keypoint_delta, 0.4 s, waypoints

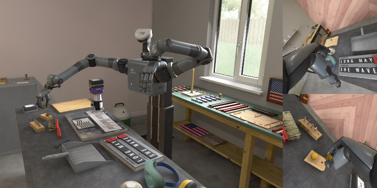R -735 580 1738, 0 100 0, -65 0 -76, 19, tips 17 28 123, 25 62 125, 6 64 125, -13 41 59. L 34 300 1236, 0 100 -1, 38 1 93, 96, tips 17 13 122, 29 -106 123, 6 -107 125, -18 -107 121. Base. Camera 674, 0 27 96, 100 -1 0

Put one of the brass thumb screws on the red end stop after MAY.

R566467454489501488509501512t501511497i500494498m500496498r500501498 L501500500 B500500500
